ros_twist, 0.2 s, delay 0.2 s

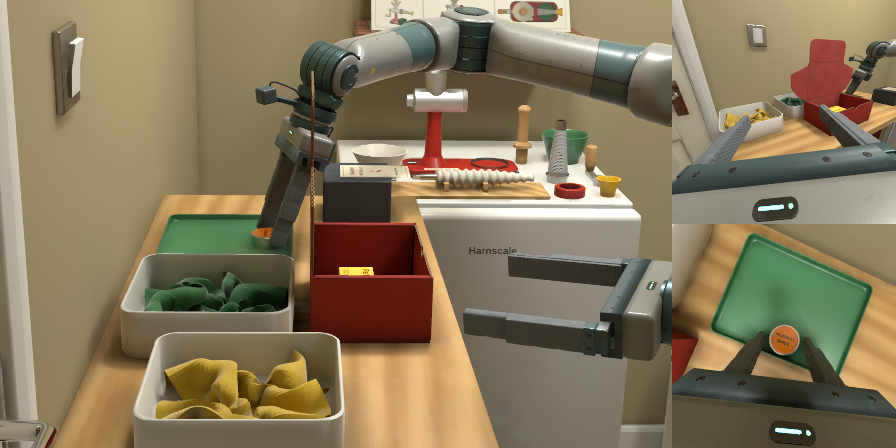R 710 -423 25, 34 -1 -94, -2 -100 0, 70. L 632 186 140, 71 -70 -7, -69 -71 11, 128. Base. Camera 1123 1145 544, -30 -91 -30, -95 31 1

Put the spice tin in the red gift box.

right_twist: {linear: {x: -0.001, y: 0.000, z: -0.001}, angular: {x: 0.00, y: 0.02, z: 0.00}}
right_gripper: {position: 0.067}
left_twist: {linear: {x: 0.000, y: 0.000, z: 0.000}, angular: {x: 0.00, y: 0.00, z: 0.00}}
left_gripper: {position: 0.128}
cmd_vel: {linear: {x: 0.000, y: 0.000}, angular: {z: 0.00}}
